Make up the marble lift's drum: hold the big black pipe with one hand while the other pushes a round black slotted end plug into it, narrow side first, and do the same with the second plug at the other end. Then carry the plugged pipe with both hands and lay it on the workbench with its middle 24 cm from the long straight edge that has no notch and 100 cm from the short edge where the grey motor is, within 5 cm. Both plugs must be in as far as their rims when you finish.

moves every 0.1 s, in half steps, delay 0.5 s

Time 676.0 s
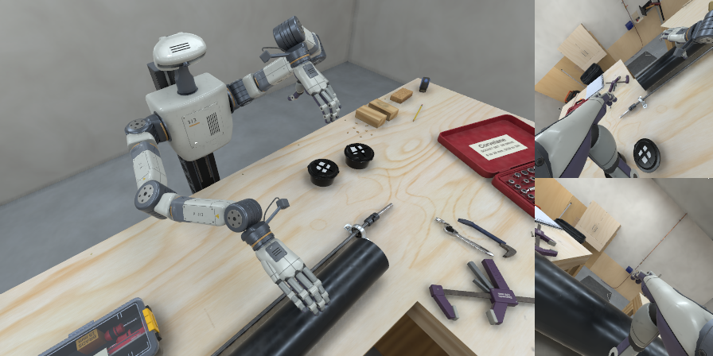C545 R505661317530588463557452433096t515464606i521630607m504631608r487631604l469625583e403653383 L518616433500600500438500578096t515536606i521370607m504369608r487369605l470377586e529606522

Rt500510509m500489509r500490509l503491510 L505508486498500498500t500491509i500507506m500506506r500506505l501503503
Ri500494505m500495504r500493506l501496505 L510518469496500496500t500492506i500504503m500502501r500505504l501502502
Rt500502502i500496504m500496504r500495504l501497503 L517532443492500494500t500500501i500505504m500506504r500505504l501502502
Rt500500499i500496503 L525546421488500491500t500499500
Rt500500499i500496503m500497502 L530558402487498489500m500505504l500501501
Rt500502501l500499501 L534562394485498489500t500497501e499524446
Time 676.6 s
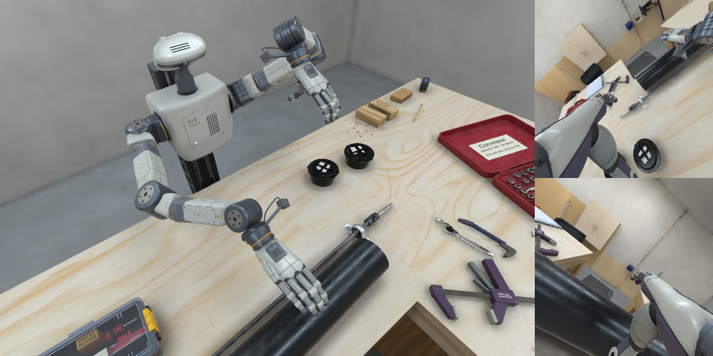C545 R505662317530588464556453432096t515466609i521627610m504626612r487627608l470622587e403653383 L519616432500600500438500578096t515534609i521374610m504373611r487373608l471380589e529606521

L534562392485500489500t500498501e495524444
L534562392485500487500t500499501e493528440
Rt500499499i500498501 L534564392485498487500t500499501e492534433
Rt500498499i501500500 L534564390483498487500t500496502i500504502m500503501e488536431
Rt500501501i500501500 L534564390483498487500t500502499i500501500m500500501e482540429
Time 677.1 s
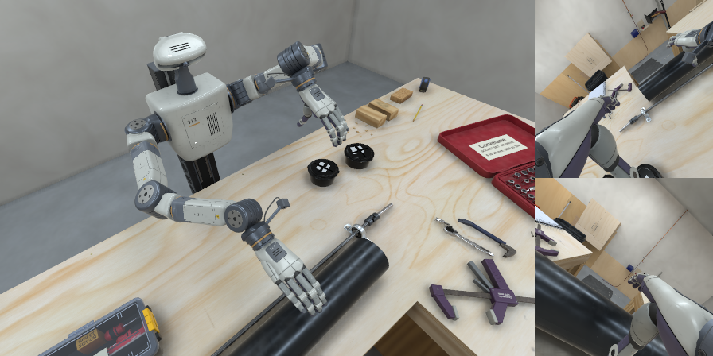C545 R505662317530588464556453432096t515472613i521620615m504620617r487620614l472617592e403653383 L525627414507599492438511578096t515528613i521380616m504380617r487380613l472383592e530610513

Rt500501501i500501500 L534564392483500487500t500501500e476542425
L534564390483500487500t500501500i500498499m500499500e469546420
L534562392483498487500
L532558402485498489500
L527550417486500491500
